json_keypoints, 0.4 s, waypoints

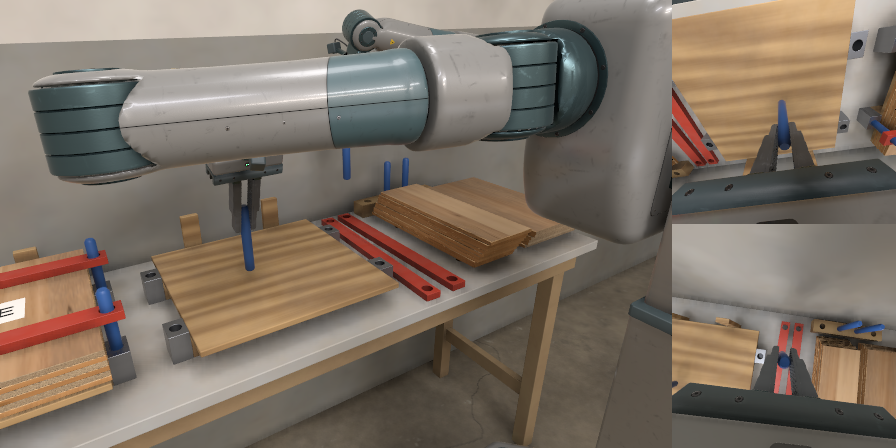R 667 95 270, 31 -1 -95, 0 -100 1, 19. L 519 421 172, 31 0 -95, -1 100 0, 19. Base. Camera -303 685 524, 80 -46 -39, -51 -86 -2
{"right": {"points": [629.9, 95.8, 383.7, 667.1, 114.8, 269.5, 667.2, 75.4, 269.7]}, "left": {"points": [481.5, 420.9, 286.4, 519.1, 440.4, 172.4, 519.4, 401.0, 172.5]}, "base": [0.0, 0.0, 0.000]}

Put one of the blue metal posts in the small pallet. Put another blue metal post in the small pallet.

{"right": {"points": [603.9, 166.6, 303.6, 641.8, 177.0, 189.8, 642.0, 157.0, 189.8]}, "left": {"points": [411.9, 544.9, 286.0, 449.4, 555.1, 172.1, 449.5, 534.9, 172.1]}, "base": [0.0, -0.1, 0.000]}
